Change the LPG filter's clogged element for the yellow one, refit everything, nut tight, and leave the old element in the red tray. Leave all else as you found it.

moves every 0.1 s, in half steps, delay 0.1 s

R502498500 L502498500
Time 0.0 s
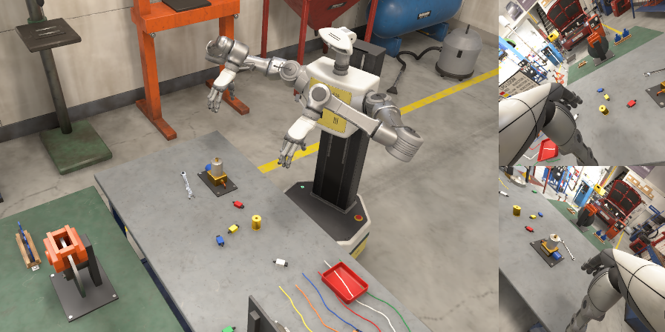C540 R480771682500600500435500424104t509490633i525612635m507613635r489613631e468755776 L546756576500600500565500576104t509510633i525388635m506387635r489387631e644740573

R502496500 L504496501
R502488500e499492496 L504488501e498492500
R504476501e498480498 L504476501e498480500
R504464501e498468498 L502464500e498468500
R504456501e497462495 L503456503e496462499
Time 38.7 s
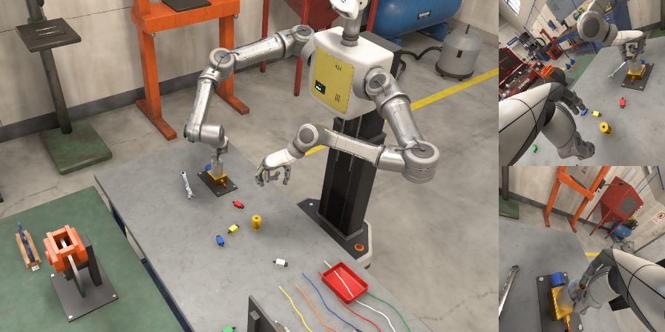C540 R476797616500600499510501599000t518539622i519562623m507549568r488547560e479716668 L529769552500600500600500508065t512490634i526409635m506409635r489457572e638720523

R500498508500388500500t504529485
R500498508500388500500t504529485
R498498508500388502500t504529485e495444515
R498498508500388502500t504529485
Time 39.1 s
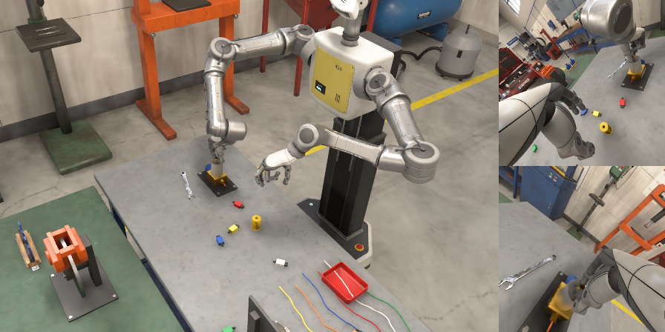C540 R475797616500600500435500576000t518539622i519562623m507549568r488547560e478705668 L529769552500600500600500508065t512490634i526409635m506409635r489457572e638720523

R499498506500388500500t504529485
R497498505500388498500t504529485
R497498505498388498500t504529485
R497498505498388500500t504529485
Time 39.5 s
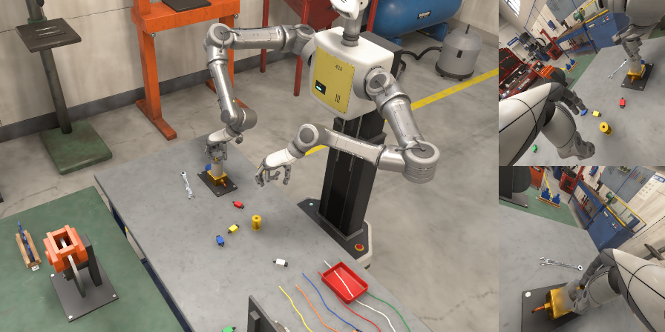C540 R475797616500600501400500506000t518539622i519562623m507549568r488547560e476694676 L529769553500600500600500508065t512490634i526409635m506409635r489457572e638720523

R497498505498388500500t504529485e481466576
R497498503498388498500t504529485
R497498503498388498500t504529485e492466562
R499500504498388498500t504529485
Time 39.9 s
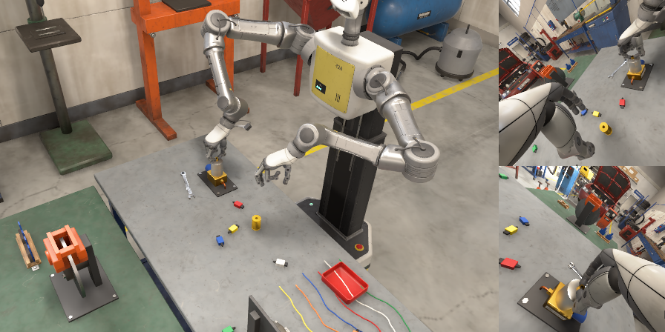C540 R475797616500600501426501432000t518539622i519562623m507549568r488547560e472687691 L529768553500600500600500508065t512490634i526409635m506409635r489457572e638720524

R502500502498386498500t504529485e534428460
R500500500498390498500t504529485
R500498502498410498500t504529485
R500496502500436498500t504529485
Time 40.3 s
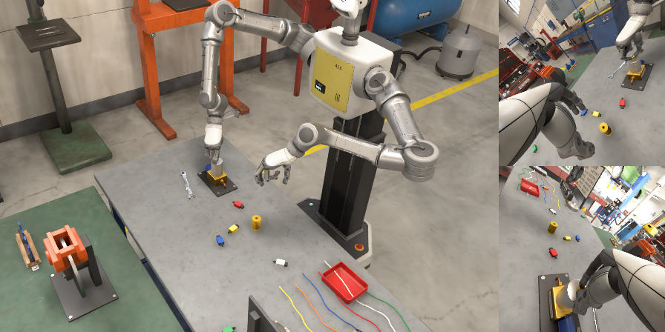C540 R475797616500600500496500400000t518539622i519562623m507549568r488547560e478674685 L529768553500600499600500508065t512490634i526409635m506409635r489457572e638720523

R499498504500466498500t504529485
Rt504529484
R499498504500498500500t504529485
Rt504529485i506474483
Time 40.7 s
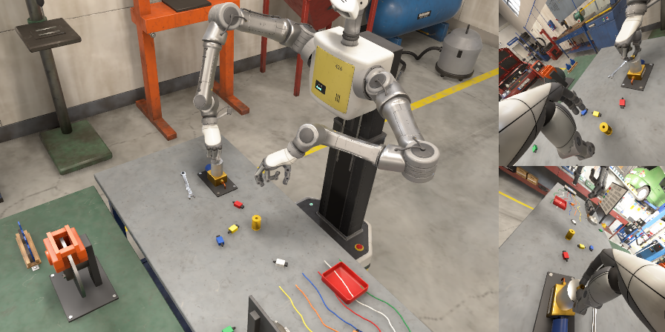C540 R475797616500600500518500402000t518539622i519562623m507549568r488547560e482671677 L529769553500600500600500508065t512490634i526409635m506409635r489457572e638720523

R501498504500496498500t504529485
R501498504500478498500t504529484
R501498504500456498500t504529484
R502498502500428498500t504529484
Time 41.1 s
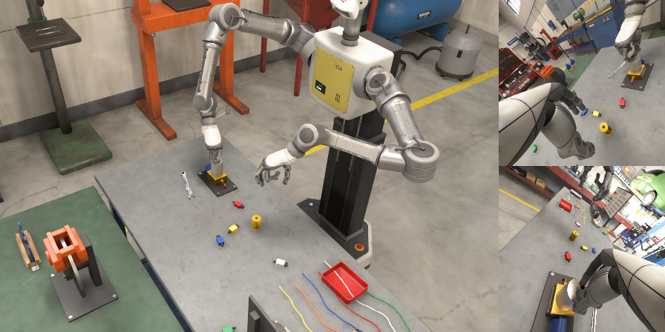C540 R475797616499600500529500404000t518539622i519562623m507549568r488547560e483671675 L529769553500600500600500508065t512490634i526409635m506409635r489457572e638720523

R502498502500408498500t504529485
R503498503502414498500t504529485
R503496505502436498500t504529485
R503486505502466498500t504529485
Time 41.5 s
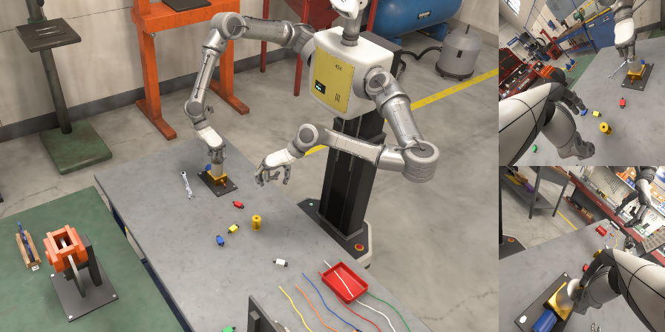C540 R475797616499600500576500435000t518539622i519562623m507549568r488547560e485676668 L529769553500600500600500508065t512490634i526409635m506409635r489457572e638720523

R501474506t504529485
R495460513500502498500t504529485
R488456524500512498500t504529485
R472470541500524500500t504529485
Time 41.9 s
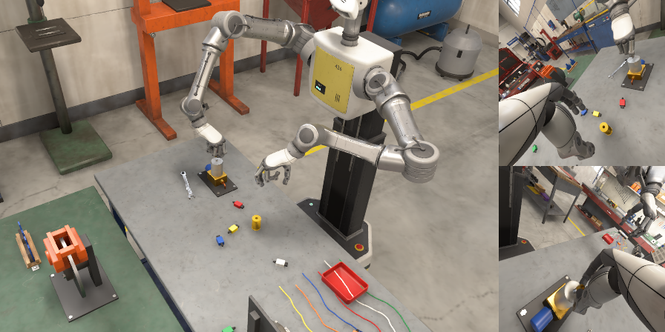C540 R474791617500600500581500442000t518540622i519562623m507549568r488547560e486674667 L529769552500600500600500508065t512490634i526409635m506409635r489457572e638720523

R457490556500534500500t504529484 L498498508
R446502566500538498500t504529484e466502568 L482502525
R444506567500540498500t504529484e463508576 L463508545
R443514569500540500500t504529485e464512576 L446512566
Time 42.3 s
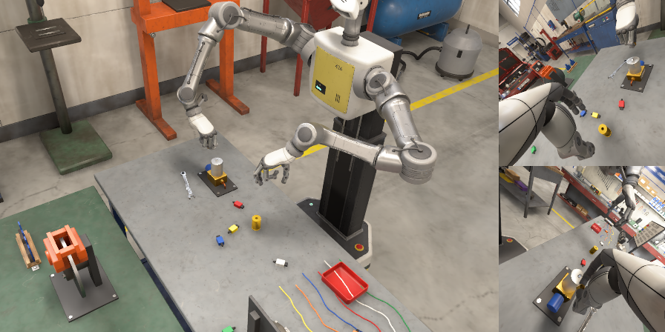C540 R464789628500600500565500424000t518540622i519562623m507549568r488547560e482670678 L527769555500600500600500508065t512490634i526409635m506409635r489457572e636721523

R441520571500540500500t504529485e468520571 L437512578
R438534574500538500500t504529484e469532565 L435514582
R436546576500536500500t504529484e470544559 L435514582
R438554574500532502500t504529484 L434516584
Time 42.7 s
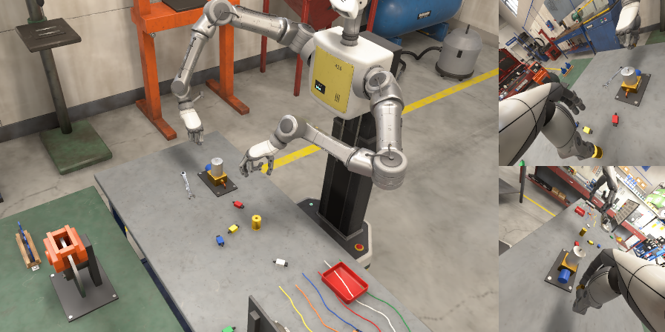C540 R451795642501600500541500409000t518540622i519562623m507549568r488547560e475673694 L513772571501600500600499508065t512490634i526409635m506409635r489457572e617730525

R441556571500530502500t504529484 L434516584
R452548559500526500500t504529484 L435514582
R463536545500520500500t504529484 L435514582
R482518525t504529484 L435514580e409520549
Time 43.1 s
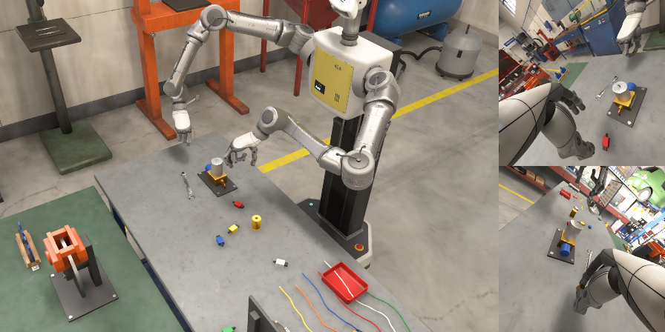C540 R440806656501600500521500402000t518540622i519562623m507549568r488547560e470683705 L499776588501600499600499508065t512490634i526409635m506409635r489457572e595737533

Rt504529484 L437514580e412516554
R502496498t504529484 L437514578e417516559
Rt504528484 L437516578e422518563
Rt504528484 L441522573e433518563
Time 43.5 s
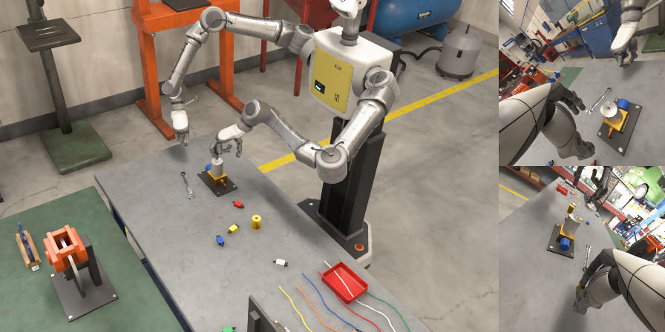C540 R438808658501600500519500402000t518540622i519562623m507549568r488547560e469686707 L485779605501600499600499508065t512490634i526409635m506409635r489457572e576741544

Rt504528484 L449532564502500502500e446522558
Rt504528484 L468542542
Rt504529485 L487552520
Rt504529485 L498554502
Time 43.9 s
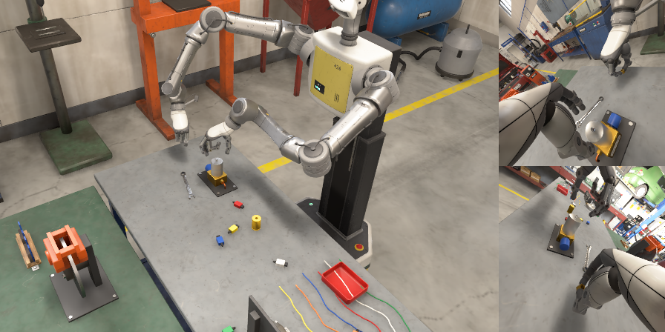C540 R438808658501600500519500402000t518540622i519562623m507549568r488547560e469686707 L475787617501600500600499508065t512490634i526409635m506409635r489457572e565745556

Rt504529484 L502554498
Rt504528484i506474483 L504550499
Rt504528484 L504544499
Rt504529484 L502526498
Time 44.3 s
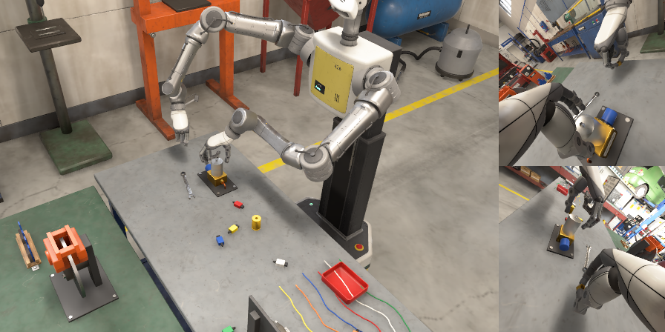C540 R438808657501600500519500402000t518540622i519562623m507549568r488547560e469686707 L475798617500600500600500508065t512490634i526409635m506409635r489457572e566752558

Rt504529484
Rt504529484
Rt504528484
Rt504529484
Rt504529484
R502496498t504529484
R503496497t504529484 L505496497
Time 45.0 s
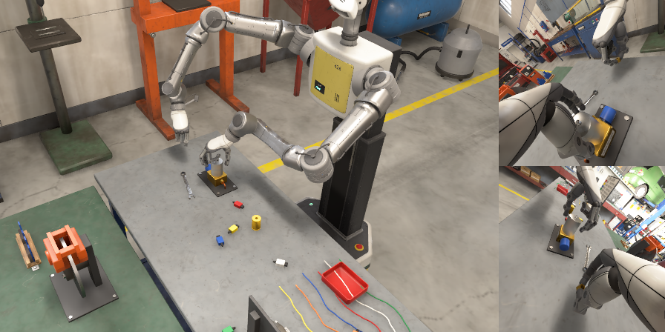C540 R438808658501600500519500402000t518540622i519562623m507549568r488547560e469686707 L475801616500600500600500508065t512490634i526409635m506409635r489457572e567754559

Rt504529484
Rt504529484
Rt504529484
Rt504529484
Rt504529484 Lt501496500i500504500m501503500
Rt504529484 Lt501495500i500505500m501505500
